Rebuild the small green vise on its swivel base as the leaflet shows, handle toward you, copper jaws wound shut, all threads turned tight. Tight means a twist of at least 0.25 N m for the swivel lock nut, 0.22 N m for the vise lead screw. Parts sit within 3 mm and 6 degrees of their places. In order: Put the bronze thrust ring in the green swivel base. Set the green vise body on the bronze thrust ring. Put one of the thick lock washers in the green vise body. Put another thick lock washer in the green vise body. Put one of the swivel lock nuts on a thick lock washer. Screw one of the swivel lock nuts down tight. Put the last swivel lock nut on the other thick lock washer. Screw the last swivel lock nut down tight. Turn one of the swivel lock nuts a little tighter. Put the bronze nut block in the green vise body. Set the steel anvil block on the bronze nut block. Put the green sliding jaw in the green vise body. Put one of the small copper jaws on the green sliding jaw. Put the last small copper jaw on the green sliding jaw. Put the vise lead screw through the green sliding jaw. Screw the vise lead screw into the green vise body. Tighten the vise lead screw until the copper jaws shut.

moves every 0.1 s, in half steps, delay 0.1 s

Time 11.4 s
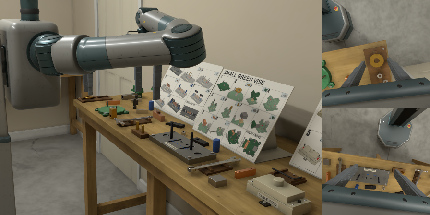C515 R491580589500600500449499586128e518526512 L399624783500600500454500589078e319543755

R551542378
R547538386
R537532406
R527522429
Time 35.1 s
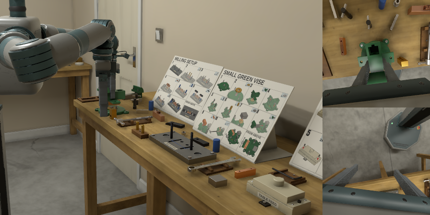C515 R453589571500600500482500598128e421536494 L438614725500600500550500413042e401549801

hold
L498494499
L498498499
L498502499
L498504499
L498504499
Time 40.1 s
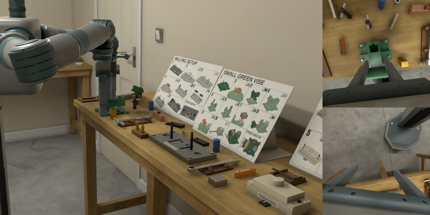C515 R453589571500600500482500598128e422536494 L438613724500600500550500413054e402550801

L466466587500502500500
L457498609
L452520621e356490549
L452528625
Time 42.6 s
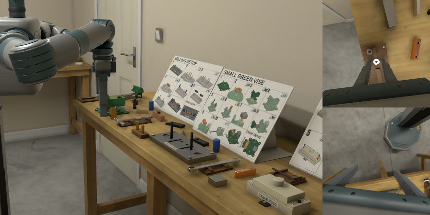C515 R453589571500600500482500598128e422537494 L414628792500600500548500412036e334541813

hold
L499502498
L499500498500500500482
hold
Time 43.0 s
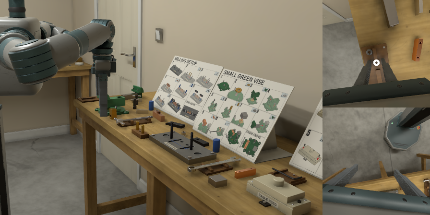C515 R453589571500600500482500598128e422537494 L414630792500600500548500412036e334541813

hold
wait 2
L498498499499500498495
hold
hold
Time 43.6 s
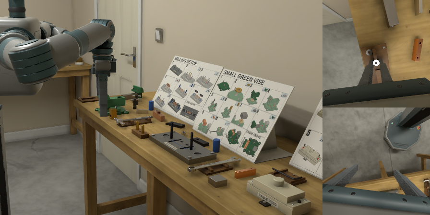C515 R453589571500600500482500598128e422537494 L414630792500600500548500412021e334541813

hold
L500484494500502500500
L504470484500510500500
L515466458500532500500
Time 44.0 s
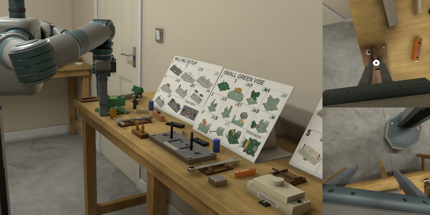C515 R453589571500600500482500598128e422537494 L414629792500600500548500412021e334541813

L523470430500556500500
L533476407500574500500
L536478395500584500500
L538480390500588500500e594516507
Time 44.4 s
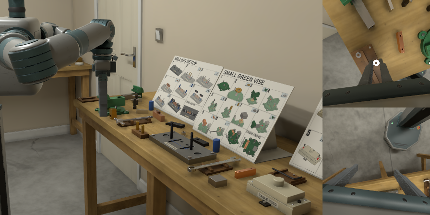C515 R453589571500600500482500598128e422537494 L418624781500600500520500402021e339542814

L536480389500590500500
L536480389500590500500
L536480389500588500500
L538480389500588500500
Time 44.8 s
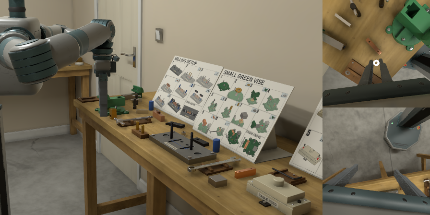C515 R453589571500600500482500598128e422537494 L424621764500600500471500404021e354545814

L536480391500588500500
L536482391500588500500
L534484398498582501500
L526496419498566501500
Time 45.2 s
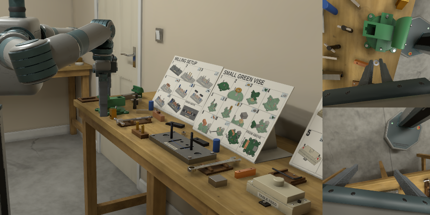C515 R453589571500600500482500598128e422537494 L429619748500600500434501425021e373548812

L518506442498546501500
L507510469
hold
hold
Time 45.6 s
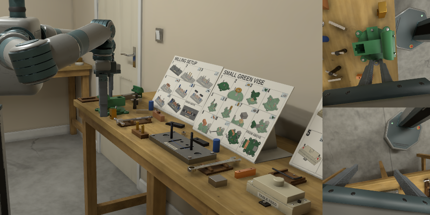C515 R453589571500600500482500598128e422536494 L433619737500600500414500449021e385550808

hold
hold
L500502500
L498506501
L498510501
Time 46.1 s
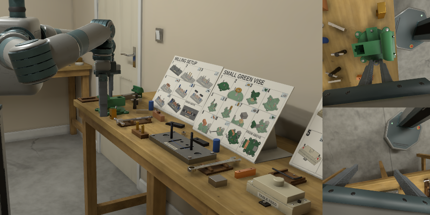C515 R453589571500600500482500598128e422536494 L433620737500600500414500450021e386550808

L498514501
L498514501e502500499
L498514499
L498514499
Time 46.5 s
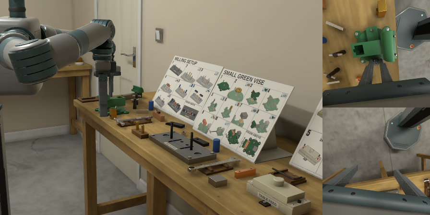C515 R453589571500600500482500598128e422537494 L433622737500600500414500450021e386551808

L498514499
L498514501
L498516501
L498512501
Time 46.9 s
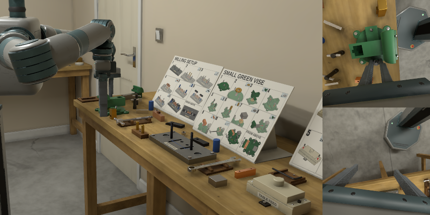C515 R453589571500600500482500598128e422537494 L433624737500600500414500450021e386552808

hold
hold
L498500499
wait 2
L498500499500500500510
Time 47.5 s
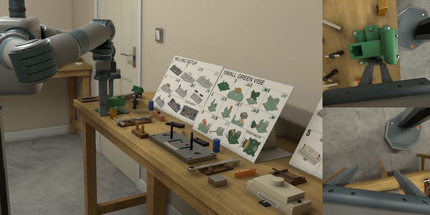C515 R453589571500600500482500598128e422536494 L433626737500600500414500449021e386552808

L498500499500500500508
hold
hold
L498496501
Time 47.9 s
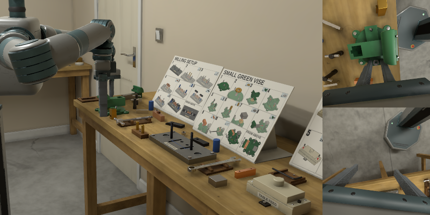C515 R453589571500600500482500598128e422537494 L433626737500600500414500450029e386552808

L498482501
L498460501
L498426501
L498404507
L490416536
